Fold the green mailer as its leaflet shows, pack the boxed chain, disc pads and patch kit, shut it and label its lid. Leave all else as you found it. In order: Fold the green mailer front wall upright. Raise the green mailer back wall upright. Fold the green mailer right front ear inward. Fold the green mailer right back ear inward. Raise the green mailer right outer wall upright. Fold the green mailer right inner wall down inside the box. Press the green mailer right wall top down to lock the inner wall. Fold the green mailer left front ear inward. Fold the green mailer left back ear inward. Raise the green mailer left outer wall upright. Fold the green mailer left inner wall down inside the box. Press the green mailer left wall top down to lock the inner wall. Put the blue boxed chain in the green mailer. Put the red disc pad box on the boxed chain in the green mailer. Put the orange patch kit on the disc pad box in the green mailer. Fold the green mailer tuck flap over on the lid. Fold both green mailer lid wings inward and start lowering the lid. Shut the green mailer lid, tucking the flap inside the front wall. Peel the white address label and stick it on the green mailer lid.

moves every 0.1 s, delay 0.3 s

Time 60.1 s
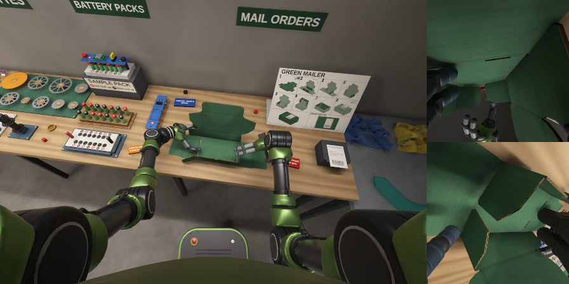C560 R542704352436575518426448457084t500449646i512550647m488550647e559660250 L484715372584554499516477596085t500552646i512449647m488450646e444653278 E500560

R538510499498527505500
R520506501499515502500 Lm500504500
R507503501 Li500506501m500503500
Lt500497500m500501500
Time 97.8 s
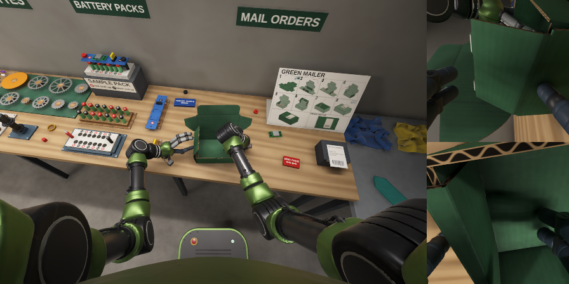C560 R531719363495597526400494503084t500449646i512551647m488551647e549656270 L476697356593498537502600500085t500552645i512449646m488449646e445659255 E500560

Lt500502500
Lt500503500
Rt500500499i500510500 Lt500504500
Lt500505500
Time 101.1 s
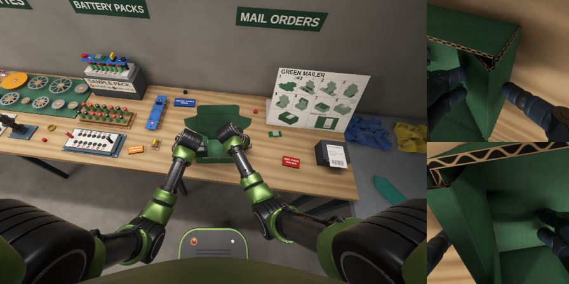C560 R531719363495596526400494503086t500448645i512551647m488551647e548656270 L481711354530588536406533498036t500512642i512460647m488459646e452660254 E500560

Li500499499
Li500499500
Rt500501501
Ri500509501
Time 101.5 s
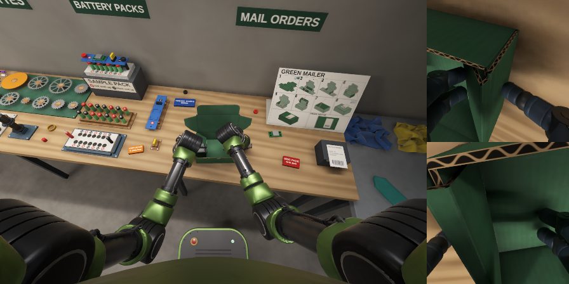C560 R531719363495597526400494503086t500448645i512551647m488551647e548656270 L481713354530589535406533498036t500512642i512459646m488459646e452660254 E500560

Lt500505505i500510501m500508500
Ri500509500 Lt500506507i500516501m500514502
Lt500505506m500522496
Rt500501500 Lt500502501i500510500m500522495
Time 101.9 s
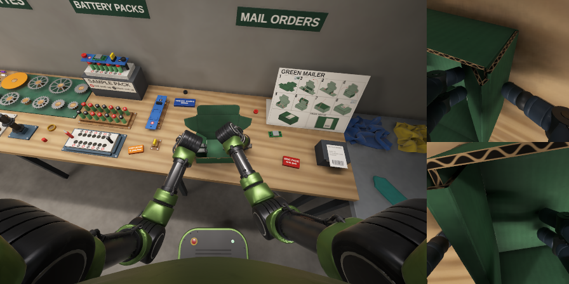C560 R531719363495597526400494503086t500448646i512551647m488551647e548656270 L481713354530589535406533498037t500512642i512458646m488459647e452660254 E500560

Ri500507501 Lt500498498m500522494
Ri500504502 Lt500495495i500505500m500521493
Ri500502502 Lt500492493m500520492
Ri500500502 Lt500490492m500520491
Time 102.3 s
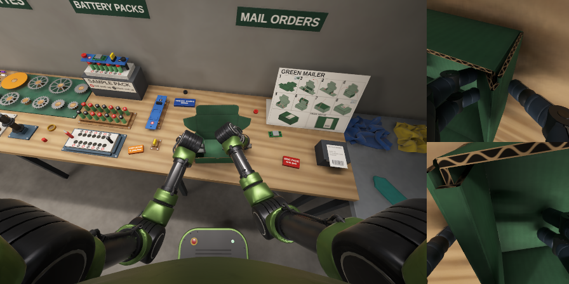C560 R531719363496597526400496503088t500448646i512556646m488551647e548656270 L481713354530589535406533498029t500520648i512471647m488476645e452659254 E500560

Rt500502500i500499502 Lt500487492m500520491
Ri500498502 Lt500484494m500520491
Ri500497502
Rt500502500i500496502
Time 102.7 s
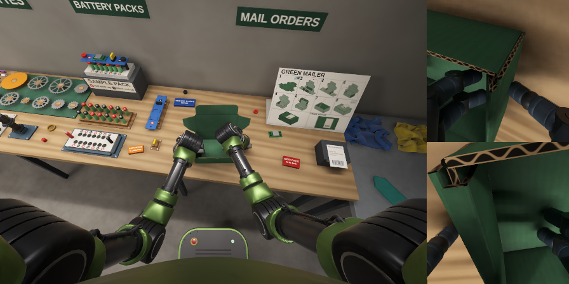C560 R531719362496597526400495503088t500448646i512556646m488551647e548656270 L481714354530589535406533498023t500519643i512475647m488483644e452659254 E500560

Ri500495502 Lt500497504
Rt500503500i500494502 Lt500494504
Ri500493502 Lt500491503
Lt500490501
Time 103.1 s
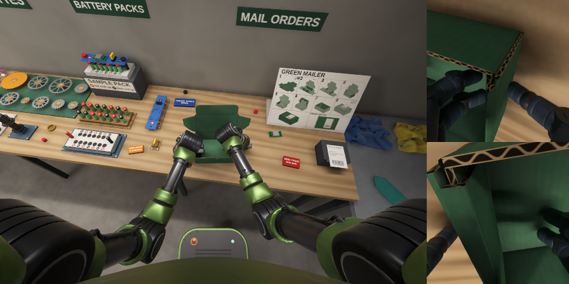C560 R531719362496597526400495503089t500447645i512556646m488551647e548656269 L481714354530589535405533499021t500517644i512475647m488483644e452659254 E500560

Ri500492502 Lt500488498
Ri500491503 Lt500492496i500507499m500495502
hold
Ri500491503
